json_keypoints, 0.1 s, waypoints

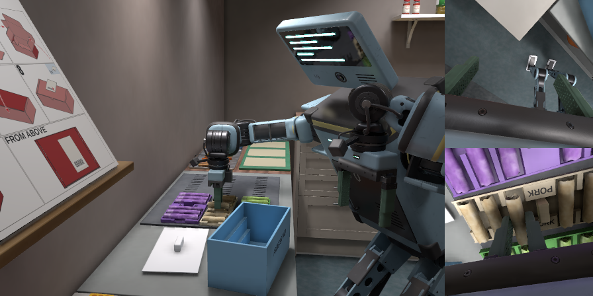R 468 -257 51, 0 0 -100, -52 -86 0, 20. L 401 358 230, 0 0 -100, 0 -100 0, 110. Base. Camera 940 996 519, -35 -91 -21, -93 36 0
{"right": {"points": [467.9, -256.3, 170.6, 477.9, -239.6, 50.5, 457.5, -273.5, 50.6]}, "left": {"points": [400.4, 358.2, 349.9, 400.8, 292.6, 230.2, 401.0, 422.6, 229.6]}, "base": [0.0, 0.0, 0.000]}

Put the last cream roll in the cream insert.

{"right": {"points": [468.4, -256.7, 160.1, 478.5, -240.2, 40.0, 458.1, -273.9, 40.1]}, "left": {"points": [401.3, 357.2, 349.7, 401.0, 292.1, 229.7, 401.1, 422.1, 229.6]}}
